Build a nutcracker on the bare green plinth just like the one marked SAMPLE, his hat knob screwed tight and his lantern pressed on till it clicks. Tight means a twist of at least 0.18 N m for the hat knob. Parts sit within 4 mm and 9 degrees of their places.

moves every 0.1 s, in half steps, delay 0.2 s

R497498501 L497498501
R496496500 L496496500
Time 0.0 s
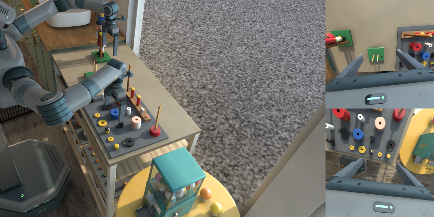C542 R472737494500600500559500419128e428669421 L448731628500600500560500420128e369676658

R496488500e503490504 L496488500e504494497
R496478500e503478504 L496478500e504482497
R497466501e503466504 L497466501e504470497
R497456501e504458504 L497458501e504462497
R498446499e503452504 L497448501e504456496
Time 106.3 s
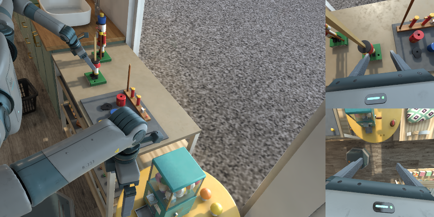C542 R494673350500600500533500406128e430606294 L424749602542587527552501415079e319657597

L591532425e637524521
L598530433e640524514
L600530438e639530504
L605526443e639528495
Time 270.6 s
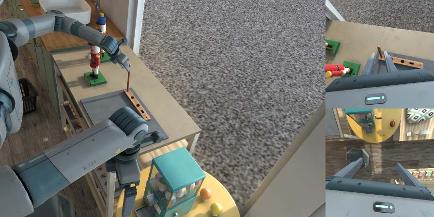C542 R494674350500600500533500406128e430607293 L479737592536582545578500437032e377679597

L502508505
L504516509
L509528513e509506496
L512534517
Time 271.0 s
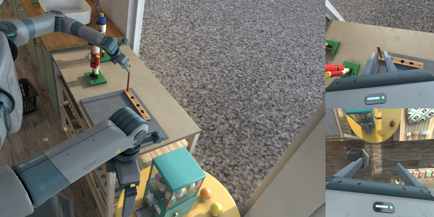C542 R494674350500600500533500406128e430607293 L479737592536582545578500437032e378679597

L513532518
L509526513
L505514507
hold
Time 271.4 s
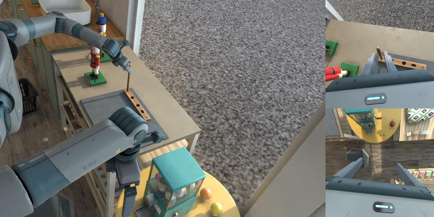C542 R494674350500600500533500406128e430606293 L482743595536582545578500437032e379681596

hold
L497498501500500500468
hold
hold
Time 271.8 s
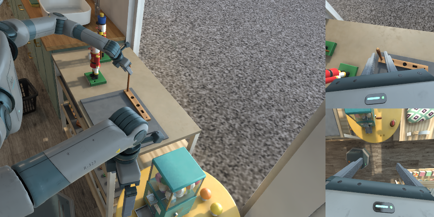C542 R494674350500600500533500406128e430606293 L483745596536582545578500437032e379681596

L498498499
hold
hold
L496490498
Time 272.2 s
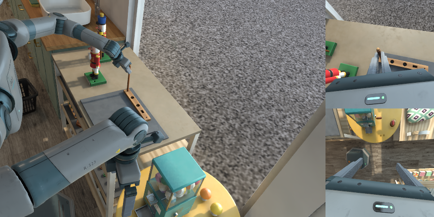C542 R494674350500600500533500406128e430606293 L483745596536582545578500437010e379681596

L498484499
L497474501
L497470501
L497468501
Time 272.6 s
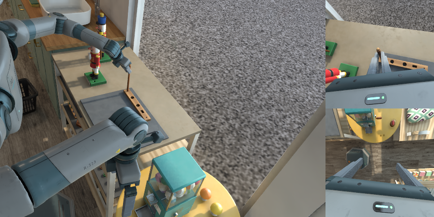C542 R494674350500600500533500406128e430606293 L483744596536582545578500437010e379681596

L493470501
L477470502
L455474505
L430484510
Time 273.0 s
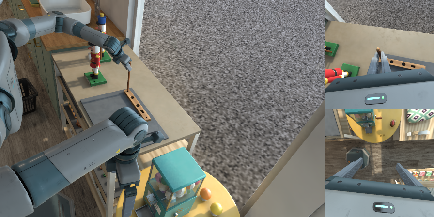C542 R494674350500600500533500406128e430606293 L482739596536582545578500437010e379679597

L409498513
L394508516
L386512517e399470514
L383512515e394460512
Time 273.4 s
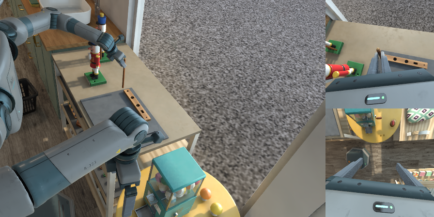C542 R494674350500600500533500406128e430606293 L472736597536582545578500437010e369676599

L382510513
L381504510
L385496512
L394486523
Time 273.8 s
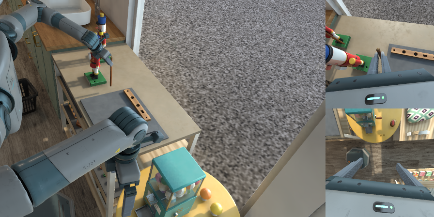C542 R494674350500600500533500406128e430606293 L451738600536582545578500437010e349669602

L411482539
L432490547
L453504546
L473514531
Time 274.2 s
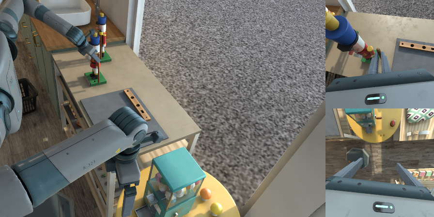C542 R494673350500600500533500406128e430606293 L432736604536582545578500437010e330659600

L487518516
L494512504
L496506500
hold
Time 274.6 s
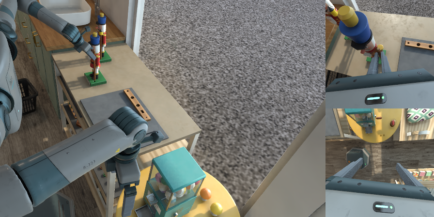C542 R494674350500600500533500406128e430606293 L426738610536582544578500437010e323655598

hold
hold
hold
L498502499
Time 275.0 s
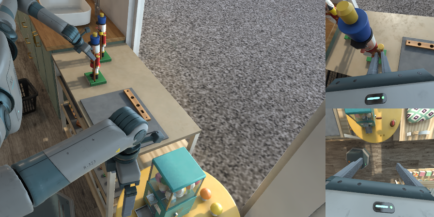C542 R494674350500600500533500406128e430606293 L425739610536582545578500437010e323655598

L496504498
L496508498
L496510498
L498512499
L498510499
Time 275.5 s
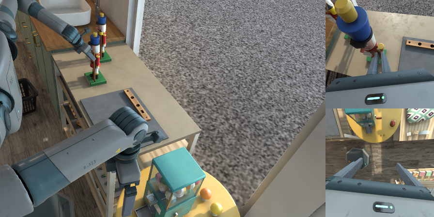C542 R494674350500600500533500406128e430606293 L425740610536582545578500437010e323655598

L498506499
hold
hold
L497500496
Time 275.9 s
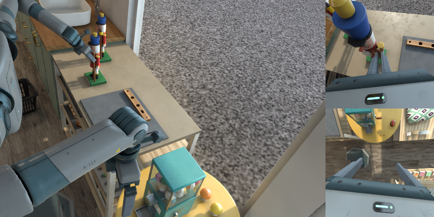C542 R494674350500600500533500406128e430606293 L425742610536582545578500437010e324656599

L498504499
L498512499
L498516499
L498516499
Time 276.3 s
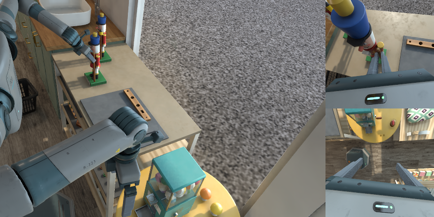C542 R494674350500600500533500406128e430606293 L425743610536582545578500437010e324656599

L498510499
hold
hold
hold
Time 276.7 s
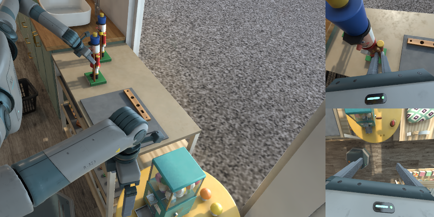C542 R494674350500600500533500406128e430606293 L425746610536582545578500437010e325657599

L498498499500500500522
hold
hold
hold
L497494496
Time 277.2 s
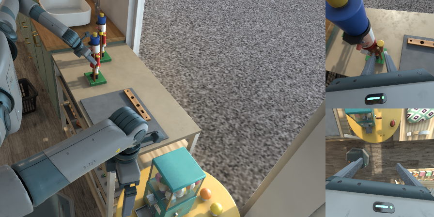C542 R494674350500600500533500406128e430606293 L425746610536582544578500437033e325657599

L494486490
L492476476500498500500
L492470453500494500500
L501480431499490502500
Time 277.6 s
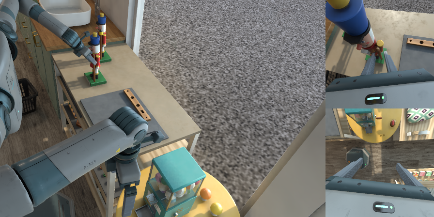C542 R494674350500600500533500406128e430606293 L425745610536582545578500437032e325657599

L517504412496484503500
L531526402496480503503
L541536395496478503500e620588511
L543538392496478503500e634592500
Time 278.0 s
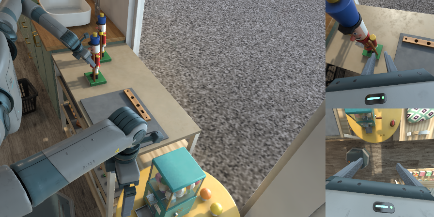C542 R494673350500600500533500406128e430606293 L426743597532583546582500443032e329660600

L544536390495476502500e640592489
L543534387494476504504e641594477
L541532386494476504500e644592462
L544530385496476503504e642590452
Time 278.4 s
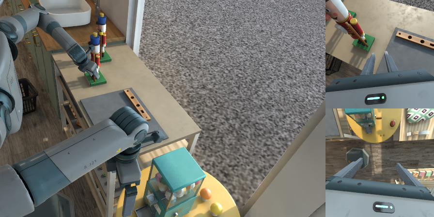C542 R494674350500600500533500406128e430606294 L435750577524585547590500455040e352676600

L544530385495476502500e639582442
L546528385495476502500e643556437
L545526386495476502500e646526436
L545524386495476502504e648504433
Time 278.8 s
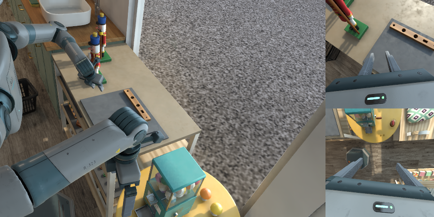C542 R494674350500600500533500406128e430606293 L443756556515587547595500470043e377693593

L544528385495478502500e642490430
L544528385493478501500e636480425
L543530387494476499500e622488418
L544530390494476499500e600510411
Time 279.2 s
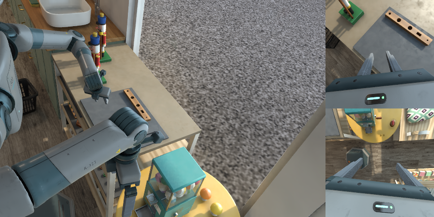C542 R494674350500600500533500406128e430606293 L452761535507588547599501484047e404696580

L543530392494478499500e580532408
L537536404494480499500e558540415
L528544422494484499500
L519546449496490500500
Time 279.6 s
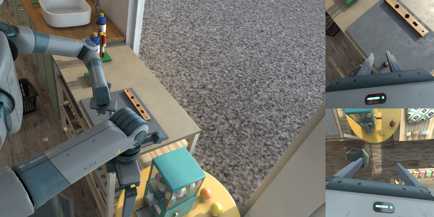C542 R494674349500600500533500406128e430606293 L460767515500590544600500499047e424697564

L509540473
L502526492
L498512499499500497500
hold
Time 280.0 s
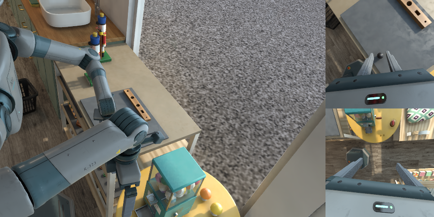C542 R494674349500600500533500406128e430606293 L464774506497590543600501505047e429703554

hold
hold
hold
hold
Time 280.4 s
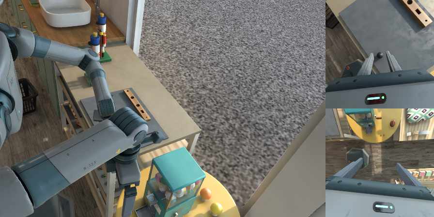C542 R494674350500600500533500406128e430606293 L464776506498590542600500505047e429704553

L496500504
hold
hold
L499498502
hold
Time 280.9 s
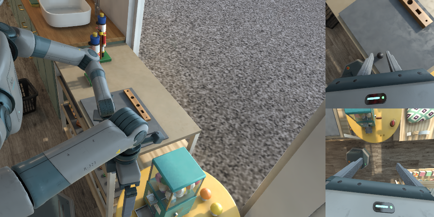C542 R494674350500600500533500406128e430606293 L464776507498591542600500505047e428704554

hold
L497508501
L497520501
L496536503
L497544501
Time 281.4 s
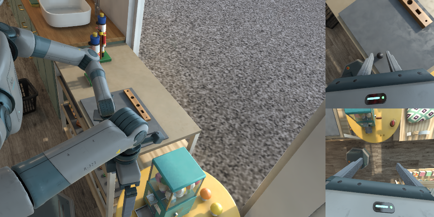C542 R494674350500600500533500406128e430606293 L464776507498591542600500505047e428704554

L496542500
L497534501e499510493
L497518501
hold
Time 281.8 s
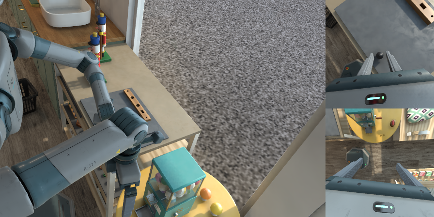C542 R494674350500600500533500406128e430606293 L464783507497590543600500505047e427708552

hold
L497498501500500500460
L497498501500500500460
L497498501500500500460
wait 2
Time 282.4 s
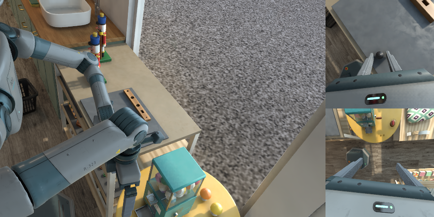C542 R494674350500600500533500406128e430606293 L464786507498590543600500505047e427708552

L499500502500500500464
hold
hold
hold
hold
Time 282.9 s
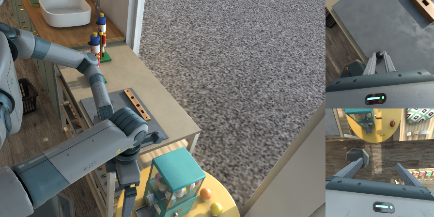C542 R494674350500600500533500406128e430606293 L464786507497590543600500505026e427708552

L497488501
L496476504
L490460520
L484448541
L475442568
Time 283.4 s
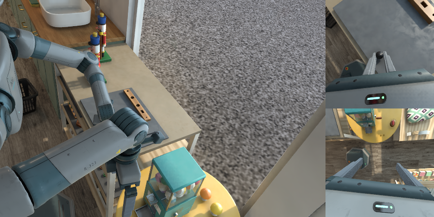C542 R494674350500600500533500406128e430606293 L464784507498590543600500505026e427708552

L467442589e458452580
L461442601e448446586
L461440606e441442587
L461440606e434444583
